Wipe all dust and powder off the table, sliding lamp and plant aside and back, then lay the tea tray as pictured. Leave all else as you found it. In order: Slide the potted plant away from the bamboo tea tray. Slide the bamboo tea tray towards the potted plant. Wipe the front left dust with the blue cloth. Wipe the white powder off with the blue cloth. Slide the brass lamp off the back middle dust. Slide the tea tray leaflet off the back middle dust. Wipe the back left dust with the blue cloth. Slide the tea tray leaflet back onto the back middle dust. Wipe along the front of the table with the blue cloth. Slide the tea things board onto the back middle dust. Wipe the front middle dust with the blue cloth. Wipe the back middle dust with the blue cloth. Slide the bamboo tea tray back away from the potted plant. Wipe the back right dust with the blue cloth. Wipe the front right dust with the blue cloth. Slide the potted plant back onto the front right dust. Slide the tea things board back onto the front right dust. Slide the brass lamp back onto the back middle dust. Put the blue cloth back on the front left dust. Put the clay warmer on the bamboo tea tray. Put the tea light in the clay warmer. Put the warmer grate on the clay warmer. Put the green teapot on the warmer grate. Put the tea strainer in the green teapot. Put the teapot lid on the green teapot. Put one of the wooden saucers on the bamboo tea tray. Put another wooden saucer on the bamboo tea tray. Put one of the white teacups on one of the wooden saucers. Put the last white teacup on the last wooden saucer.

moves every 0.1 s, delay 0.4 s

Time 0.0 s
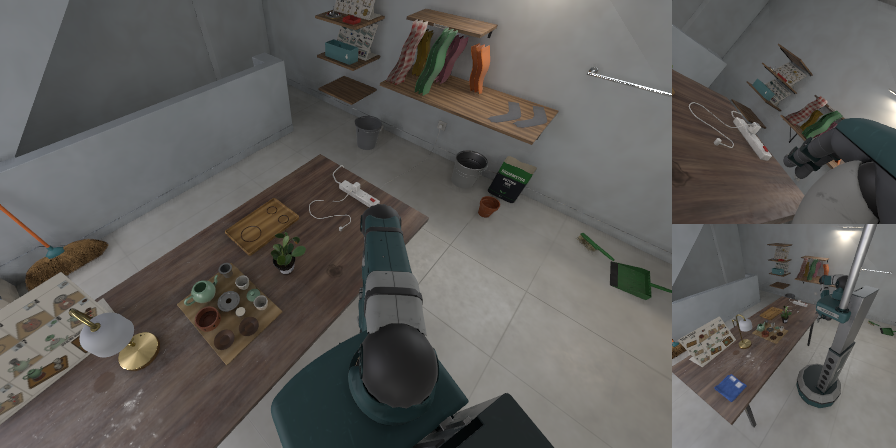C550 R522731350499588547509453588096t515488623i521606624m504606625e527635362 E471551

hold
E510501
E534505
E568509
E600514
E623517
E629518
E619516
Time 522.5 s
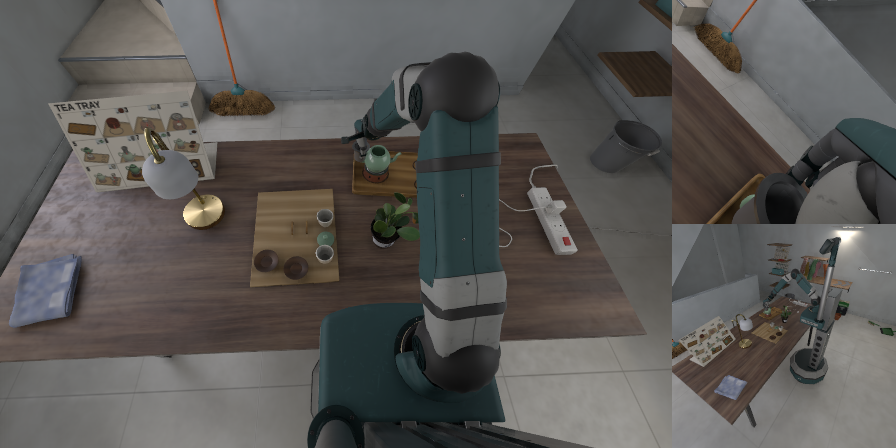C560 R524668422500600500491500600024t515519624i515572625m506545563e538557328 E500560

hold
hold
hold
R500508499
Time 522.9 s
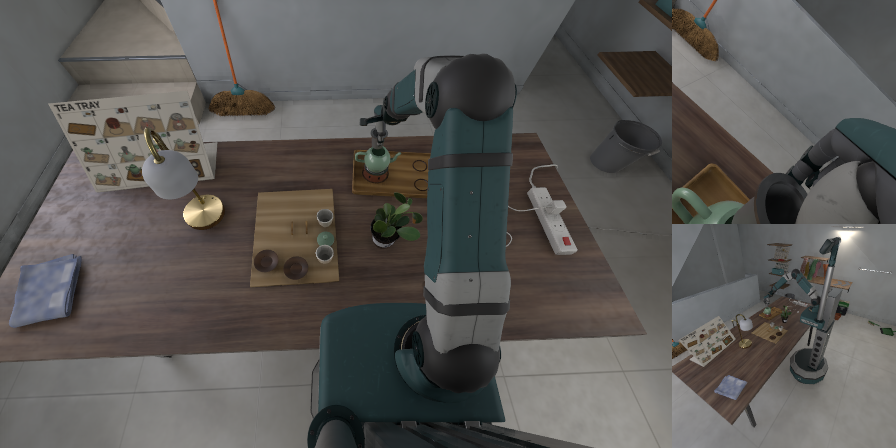C560 R536663428500600500499500600024t515519624i515572625m506545563e542558329 E500560

R499516498
R499521498
R499521499
R500520500
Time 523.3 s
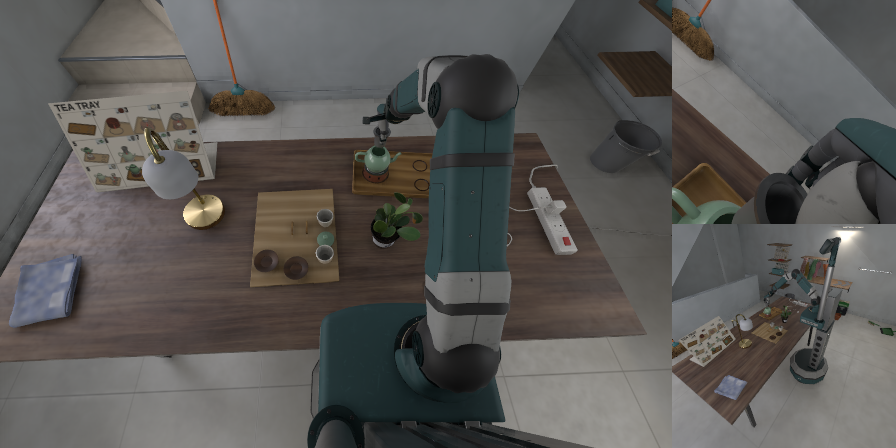C560 R536663429500600500499500600024t515519624i515572625m506545563e542558330 E500560

R500519500
R500514500
R500510499t501506499i501494499
R500506500t500502500i500498500
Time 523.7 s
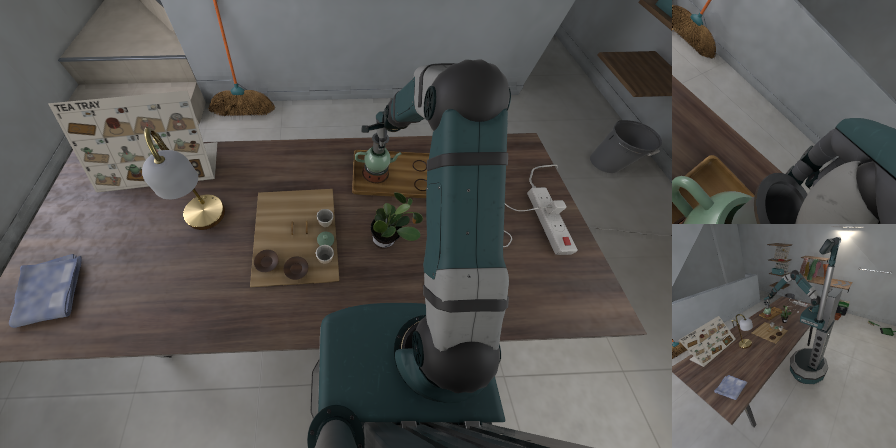C560 R536672428500600500499500600024t515519624i515572625m506545563e542563333 E500560

R500504500t500499500i500501500
R500504500t500497500i500503500
R500504499t500495500i500505500
R500504499t500487500i500515500m500499505
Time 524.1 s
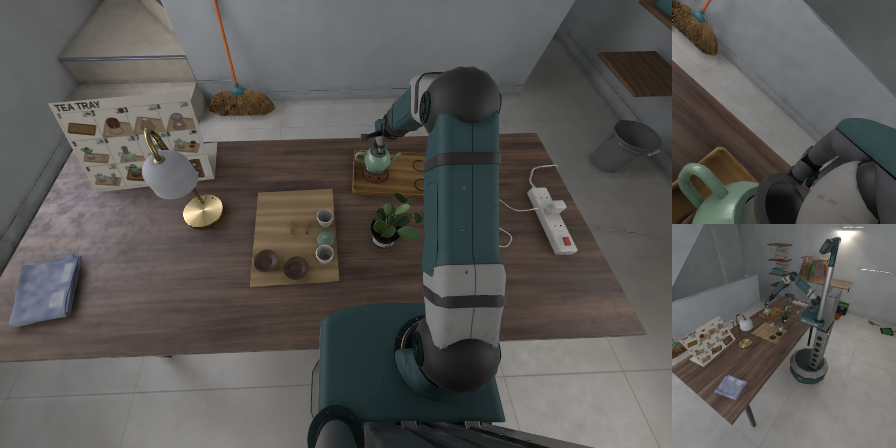C560 R536678428500600500499500600024t515519624i515572625m506545563e541565335 E500560

Rt500485500i500516500m500500506
R500504499t501486500i500509500m500500506
Rt501490500i500501500m500500506
Ri500497500m500499505
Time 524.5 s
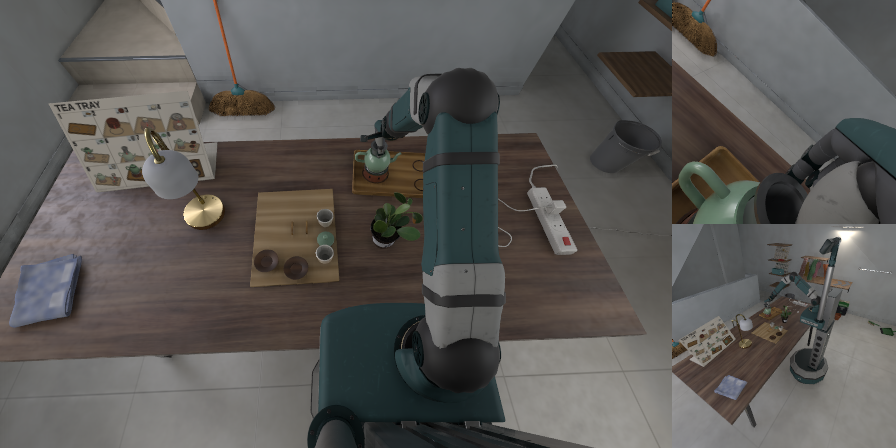C560 R536678428500600501499499600028t515517624i515576625m506545563e541565335 E500560

R500503500
Rt500502500
Rt500507500
Rt500508500
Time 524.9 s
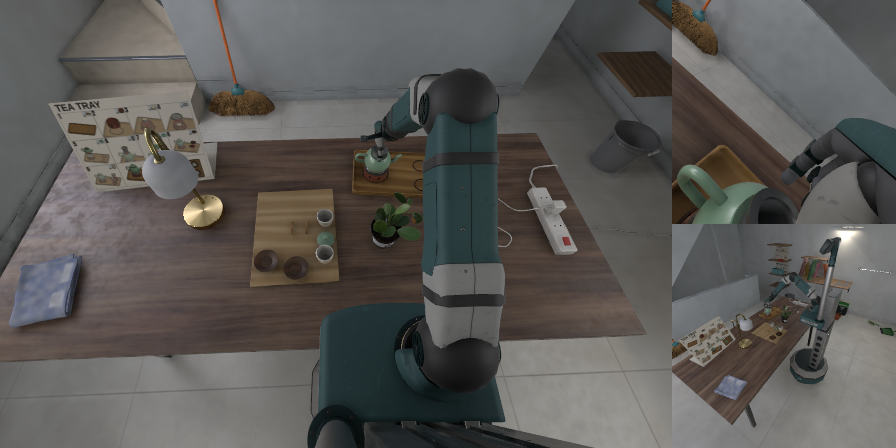C560 R536679428500600500499500600048t515502624i515587626m506544572e541566335 E500560

hold
R496497499500499500500t500510500i500489500
R490493497500497499500t500512500
R478493493500495499500t500511500i500489500
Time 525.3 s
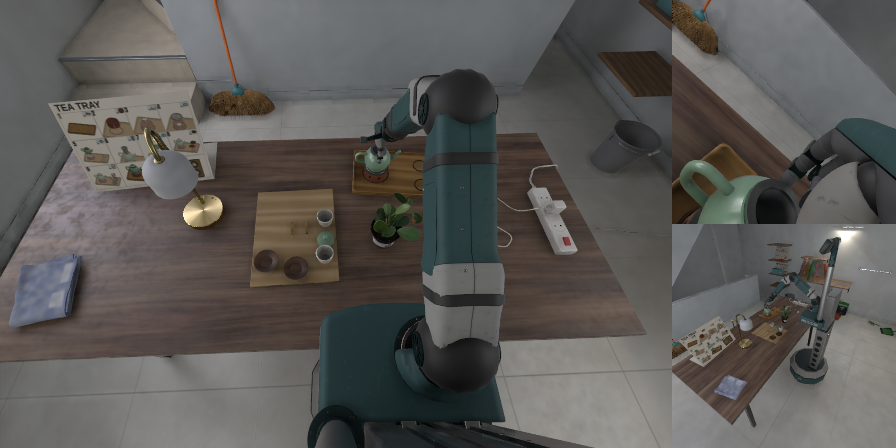C560 R536679428500600500499500600045t516504624i515586626m506543574e541566335 E500560

R463498488500492499500t500509500i500505500
R453502484500489498500t500498500i500498500
R450503479500488498500t500502500i501492499m500500499
R454503471500489498500t500503500i500494500m500500501
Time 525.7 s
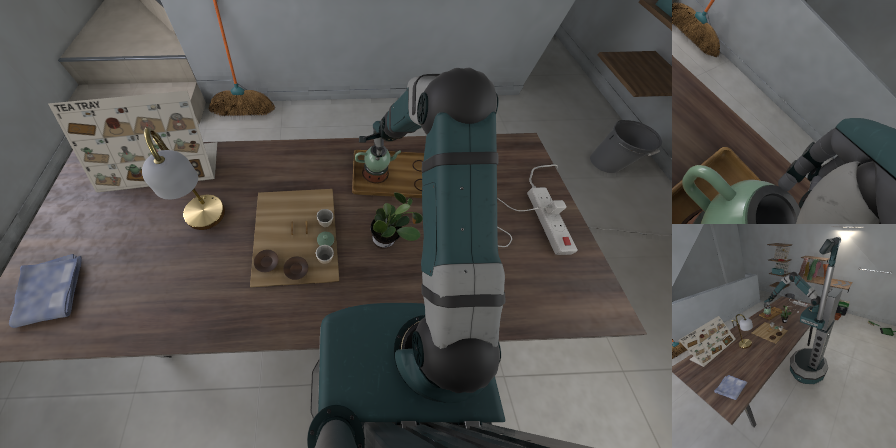C560 R533677427500600501496499600029t516516624i515576626m506543574e539564334 E500560

R460502463500489498500i500495500
R468502455500490498500t500504500
R476502450500491499500t500503499i500495499m500500499
R481502447500492499500t500502500i500499500m500501500
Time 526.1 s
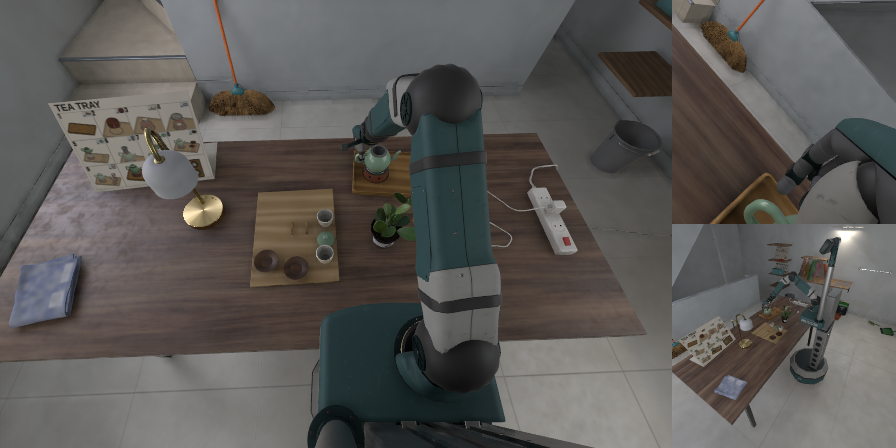C560 R514678420503600501480500598023t515519624i516571625m506543573e531561331 E500560

R483502446500492499500t500503499i500496499m500500499
R484502446500491498500t500499500i500501500m500500501
R485502446500490498500t499500500
R484502446500490498500
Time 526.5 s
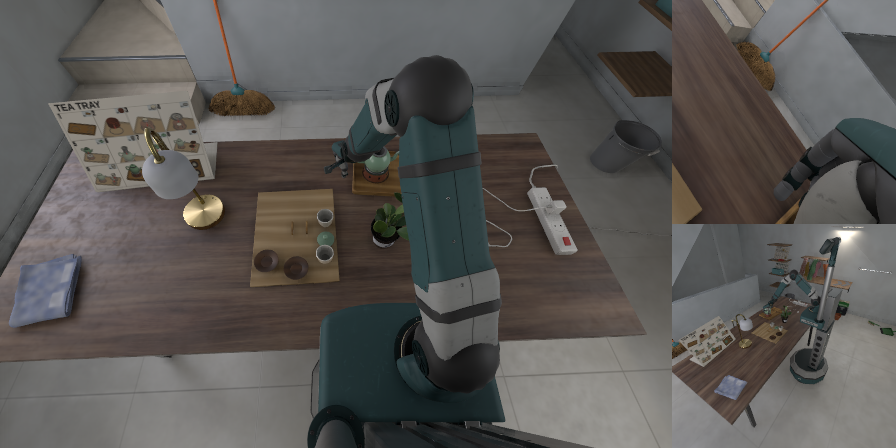C560 R503679401505600502466499594016t516524624i515568625m506543574e526554323 E500560

R484502446500490499500
R485509451500490499500
R488521460500491499500
R491528473500494499500
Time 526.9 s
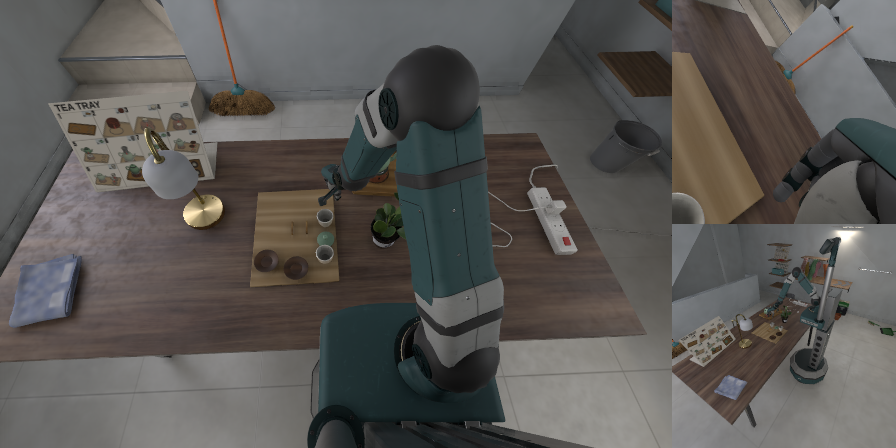C560 R497680378508600504454500589016t515525624i516568625m506543575e523547315 E500560

R495526487
R497517495
R498508498
R499502500500500500500
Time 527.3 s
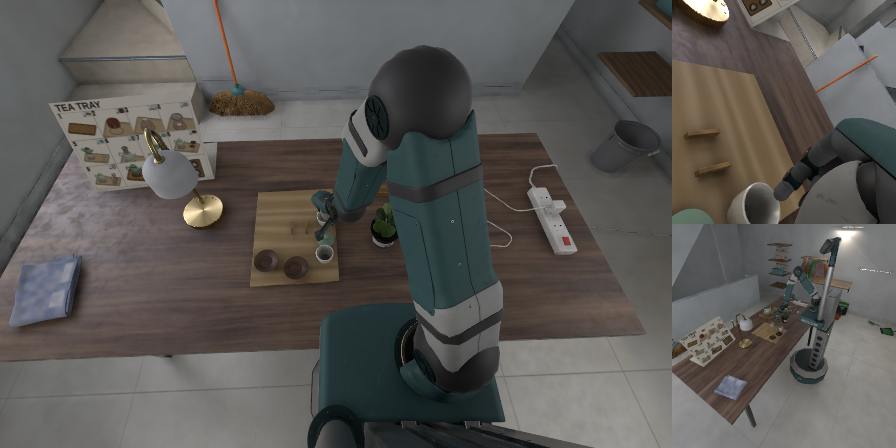C560 R492685360509599507442500582016t515525624i516569625m506543575e517549314 E500560

hold
hold
R500508500
R500516500
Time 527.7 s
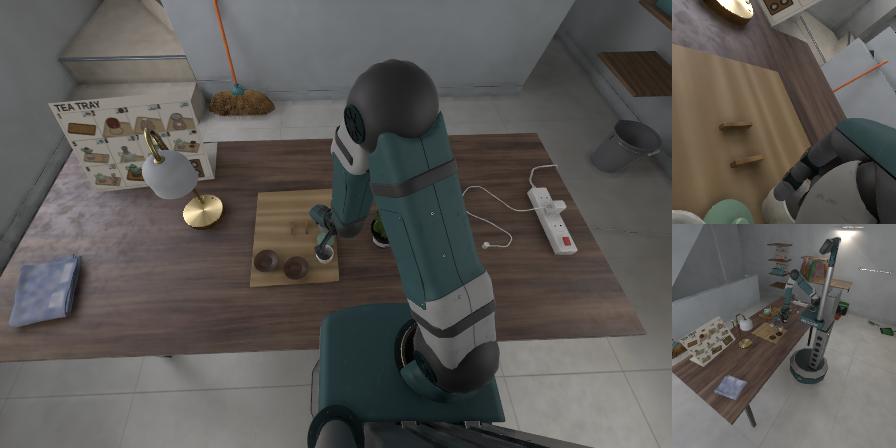C560 R491692357508599506441500581016t515525624i516569625m506543575e515553317 E500560

R500519500
R500517500
R500515499
R500512500
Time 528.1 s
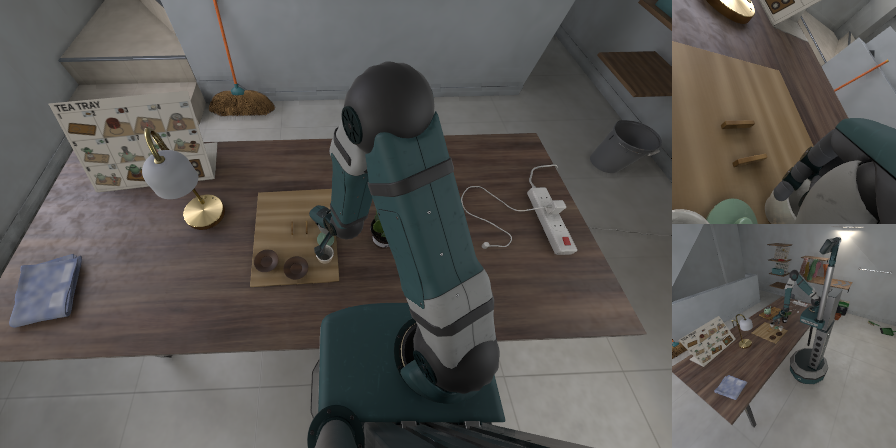C560 R491695357509599506441500581016t515525624i516569625m506543575e513555320 E500560

R500507500
hold
hold
Rt500504500i499496500
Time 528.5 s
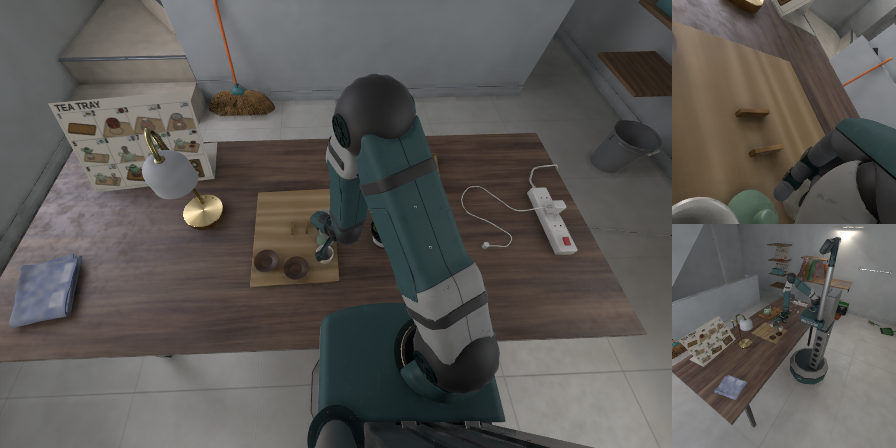C560 R491701357508599506441500581016t515525624i516569625m506543575e511561324 E500560

hold
Rt500504500i500496500
Rt500503500i500495500
Rt500503500
Rt500503500i500495500
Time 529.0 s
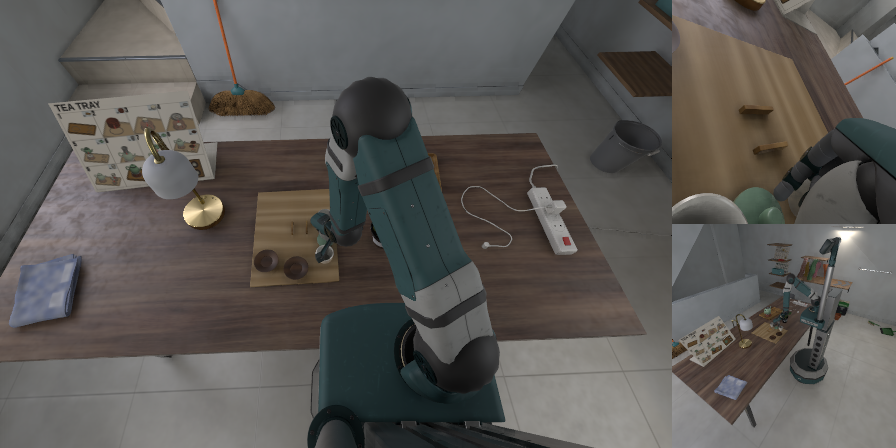C560 R491702357508599506441500581013t515527624i515567625m506543575e511562324 E500560

Rt500503500i501495500
Rt500504500i501495500
Rt500501500i500498500
Rt501505499i501495498m500500498
